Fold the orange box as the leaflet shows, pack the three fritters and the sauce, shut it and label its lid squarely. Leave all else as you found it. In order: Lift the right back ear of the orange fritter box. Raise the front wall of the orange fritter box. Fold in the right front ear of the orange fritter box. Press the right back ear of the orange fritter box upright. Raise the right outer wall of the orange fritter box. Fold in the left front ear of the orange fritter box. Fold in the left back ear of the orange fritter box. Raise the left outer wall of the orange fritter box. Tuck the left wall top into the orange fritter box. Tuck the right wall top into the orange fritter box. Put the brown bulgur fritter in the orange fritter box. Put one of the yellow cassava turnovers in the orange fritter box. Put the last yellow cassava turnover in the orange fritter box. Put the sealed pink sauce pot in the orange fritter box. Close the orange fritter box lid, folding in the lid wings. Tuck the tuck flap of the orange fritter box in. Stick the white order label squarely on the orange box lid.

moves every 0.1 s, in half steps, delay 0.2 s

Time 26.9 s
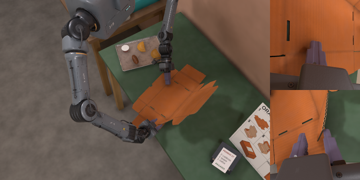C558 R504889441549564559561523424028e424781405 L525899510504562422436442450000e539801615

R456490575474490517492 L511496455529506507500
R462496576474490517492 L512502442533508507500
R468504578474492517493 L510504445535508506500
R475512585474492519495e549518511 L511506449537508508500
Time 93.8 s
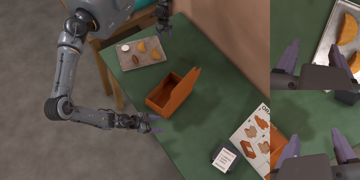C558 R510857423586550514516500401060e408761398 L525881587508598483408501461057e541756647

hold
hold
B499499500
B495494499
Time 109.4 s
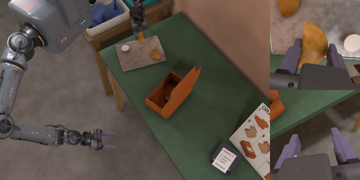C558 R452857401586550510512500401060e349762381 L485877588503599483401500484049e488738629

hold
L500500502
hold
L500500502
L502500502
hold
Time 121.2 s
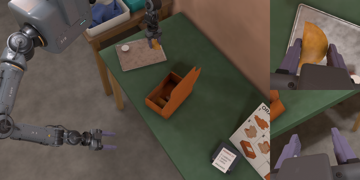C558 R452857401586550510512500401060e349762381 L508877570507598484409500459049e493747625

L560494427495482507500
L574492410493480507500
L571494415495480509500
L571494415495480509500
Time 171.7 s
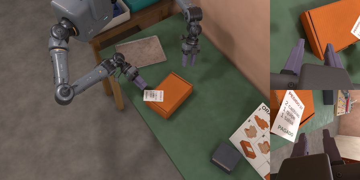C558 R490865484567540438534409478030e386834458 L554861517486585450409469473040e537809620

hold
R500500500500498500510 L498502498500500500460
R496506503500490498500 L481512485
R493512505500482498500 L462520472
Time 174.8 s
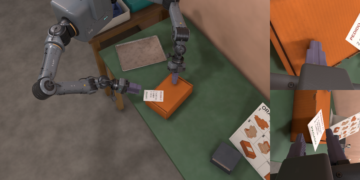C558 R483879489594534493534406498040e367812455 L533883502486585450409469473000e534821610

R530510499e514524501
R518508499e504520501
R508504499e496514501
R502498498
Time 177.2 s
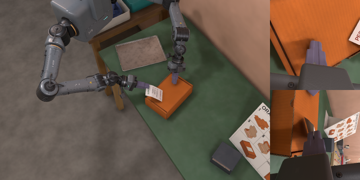C558 R497866487594533490533406496000e372815454 L533883502486585450409469473000e534821610

R538474497497532496500
R539488503499532496500e585506507
R541500511499532496500
R541510515497534496500
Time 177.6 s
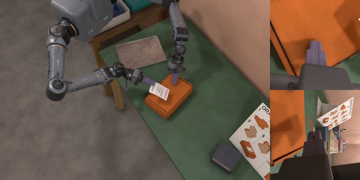C558 R506860487590531468529405490000e387814455 L533882502486585450409469473000e534821610

R542514519497534496500
R540514519497532496500
R538514517499530496500
R531512515499526496500
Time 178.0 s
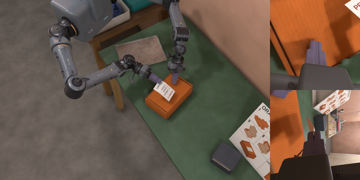C558 R515863491580528446523404485000e409820462 L533883502486585450409469473000e534821610

R523508512500518498500
R511504506498510498500
hold
R498500500500500500500
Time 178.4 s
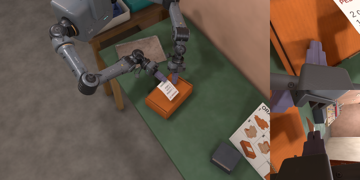C558 R521865493572526436519404482000e419824468 L533882502486585450409469473000e534821610

hold
R500504498 L500502500
R503522495 L501482492
R505542493500498502500 L501462482
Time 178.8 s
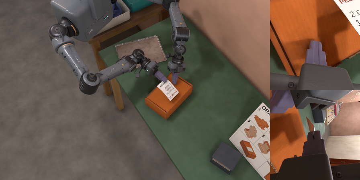C558 R520865493571526435519403482000e420824468 L533882502486585450409469473000e534821610

R500546498 L504456467
R493542505500498500500 L504468455
R491536508 L498480447
R491534508 L496492446
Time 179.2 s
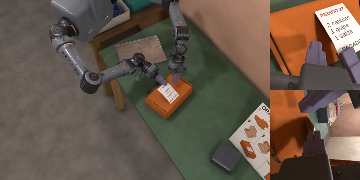C558 R520874493572526436519403482000e423823470 L534875495486585450409469473000e532817602

R493528507 L491508449
R495520505 L483522454
L483526464
R498504500 L487522474
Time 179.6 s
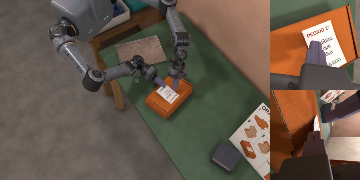C558 R519880494572526436519403483000e426823472 L532875485486585450409469473000e527815593

L494522487
L497522496
R502498502 L502520502
R502496502500500500514 L502516502
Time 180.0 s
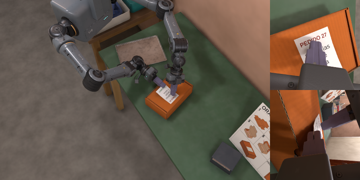C558 R519881494572526436520404482000e426823472 L530880480486585450409469473000e523817587

L502512502
hold
R498500502 L500510502
hold
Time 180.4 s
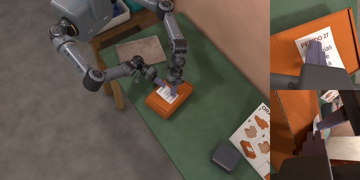C558 R519880494572526436519403483014e426823472 L530882480486585450409469473000e523818587

hold
hold
R496498503
R489496508
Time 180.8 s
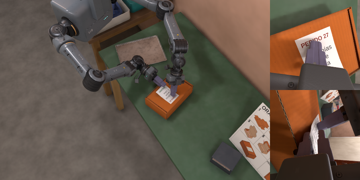C558 R519880495572526436520404482014e426823472 L530882480486585449409469473000e523819587

R482494515
R473490521500500500516
R461484521e493484493
R452478515502500502500e481484483 L498508502
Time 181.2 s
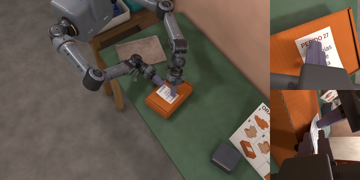C558 R515879498572526436520403483014e426820472 L530882480486585449409469473000e523819587

R446474496505500505500 L493494507e508488509
R445474478505500507500 L485480517e516484519
R447472465505502507500 L469482528e521502537
R450470460508502509500 L462494535
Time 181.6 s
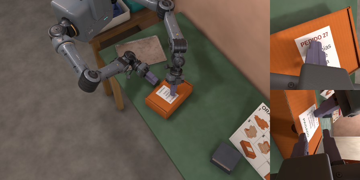C558 R505874498572530437522405480030e421818468 L529881481486585450409469473000e524818588

R450472458508500509500 L474508525
R450474458507500507500 L489518508
R459476465505500505500 L498520498
R471482475503500504500 L500512500
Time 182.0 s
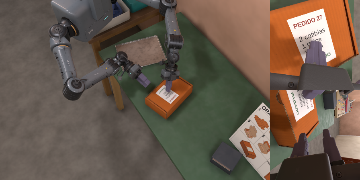C558 R494868489569538438528407475030e401822459 L523880487486585450409469473000e528819595

R488490488 L494492509
R497498494500500500500 L483480519
R502500500 L469480528
L462494535
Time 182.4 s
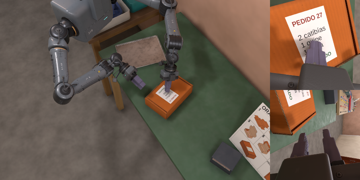C558 R488865485568541439530409473030e387828457 L521880488486585450409469473000e529820597

L474510525
L491520508
L500520498
L502516498
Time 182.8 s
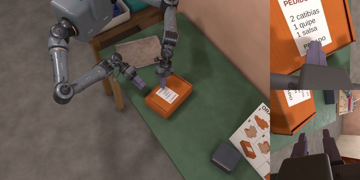C558 R488865485568541439530409473030e387828457 L515881493486585450409469473000e531823601

L500510500
hold
hold
L500486502
L505464505502500500540e504474501
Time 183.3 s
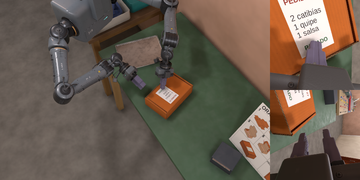C558 R488865485568541439530409473030e387828457 L515883493486585450409469473000e531824601

L525446516e510462512
L548444528500500500500
L568454540
L580468550
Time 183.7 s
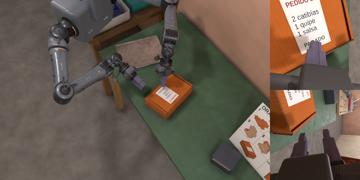C558 R488865485568541439530409473030e387828457 L519874495486586450409469473000e533817604

L585472554
L585472554
L585472554
L583472552e510470535
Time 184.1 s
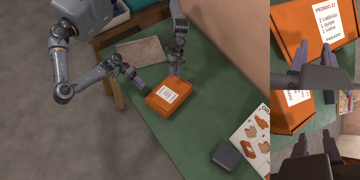C558 R488865485568541439530409473030e387828457 L534867505486585450409469473035e536814612

L567478543e507468527
L548484530e503474518
L523494514e501484508
hold
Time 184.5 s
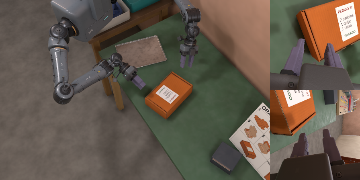C558 R488865485568541439530409473030e387828457 L552861516486585450409469473040e537809620

L500500500
hold
hold
hold
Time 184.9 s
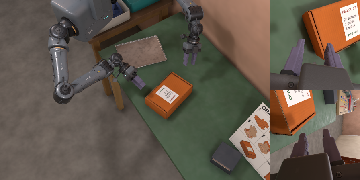C558 R488865485568541439530409473030e387828457 L555860518486585450409469473040e538807621

hold
hold
hold
hold
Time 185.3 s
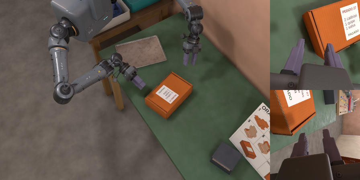C558 R488865485568541439530409473030e387828457 L555860518486585450409469473040e538807621

hold
hold
hold
hold
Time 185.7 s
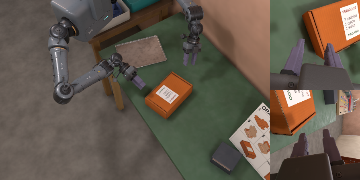C558 R488865485568541439530409473030e387828457 L555860518486586450409469473040e538807621

done
